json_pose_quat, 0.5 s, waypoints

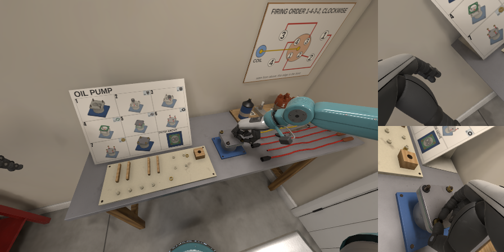R 446 -321 60, 0 0 -100, 76 65 1, 2, tips 18 34 106, 19 57 108, 7 44 71. L 398 410 151, 0 0 -100, -100 0 0, 96, tips 15 12 123, 21 -106 124, 4 -106 125. Base. Head -14 44. Camera 170 -20 480, 69 -18 -70, -25 -97 0
{"right": {"position": [0.446, -0.321, 0.060], "rotation": [0.001, 0.420, 0.908, 0.002], "gripper": 0.002, "thumb": [0.018, 0.034, 0.106], "index": [0.019, 0.057, 0.108], "middle": [0.007, 0.044, 0.071]}, "left": {"position": [0.398, 0.410, 0.151], "rotation": [0.000, 0.707, -0.707, 0.000], "gripper": 0.096, "thumb": [0.015, 0.012, 0.123], "index": [0.021, -0.106, 0.124], "middle": [0.004, -0.106, 0.125]}, "base": [0.000, 0.000, 0.000], "head": [-0.249, 0.775]}

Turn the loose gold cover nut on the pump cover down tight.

{"right": {"position": [0.444, -0.322, 0.059], "rotation": [0.000, 0.578, 0.816, 0.001], "gripper": 0.000, "thumb": [0.020, 0.054, 0.095], "index": [0.023, 0.038, 0.094], "middle": [0.007, 0.044, 0.066]}}
